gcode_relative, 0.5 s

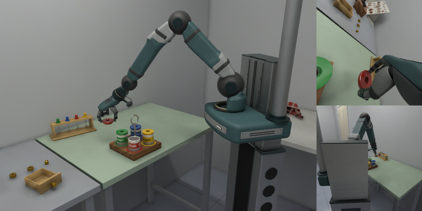R 580 -271 118, -2 -34 -94, 100 -4 0, 35, tips 15 12 124, 15 78 125, 6 45 63. Base. Camera 631 1031 614, -22 -92 -31, -97 24 0

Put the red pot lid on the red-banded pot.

G91 G1 X-24.1 Y114.8 Z25.1 A0.1 B0.0 C10.5 S19.0
